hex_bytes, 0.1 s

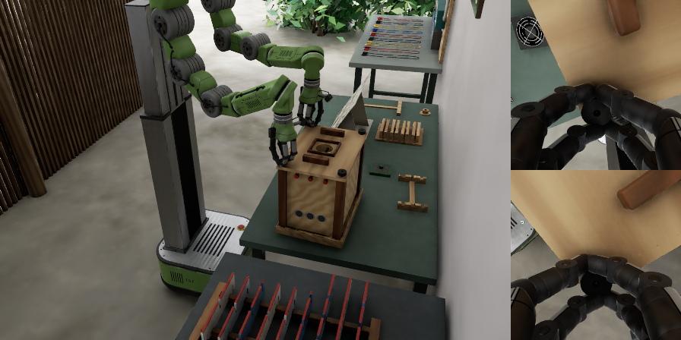R 63 779 1281, 0 100 0, 56 0 -83, 0, tips 19 -10 146, 18 -1 144, -18 9 147, -18 2 144. L 182 778 1557, -1 100 0, -71 -1 -71, 0, tips 19 6 144, 18 -8 147, -18 2 143, -18 12 148. Base. Camera 1085, -2 54 84, 100 4 0

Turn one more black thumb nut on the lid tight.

800800800800800800FFF800800800800800800800800800800800800800800800800800800C118008268018007C67FF8007C5805800833808800800800
